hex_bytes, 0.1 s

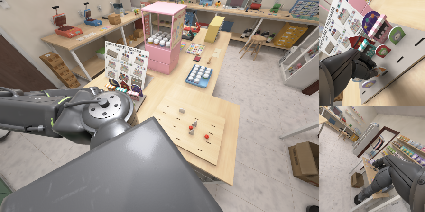R 550 160 -133, 32 92 21, 77 -39 50, 81, tips 13 -10 103, 18 89 104, 3 90 105, -11 90 102, -24 88 86. L -316 577 464, -18 98 7, -36 0 -93, 0, tips 13 -32 105, 20 -45 105, 5 -46 105, -9 -35 50, -18 -34 45. Base. Head 57 54. Camera 1473, 0 80 59, 100 0 0

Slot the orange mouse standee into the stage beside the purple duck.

8008008008008008000008008008008008008008008008008008008008008008008037FE819800800800FFF800800800800800800800800800800800800800800800800800800800800
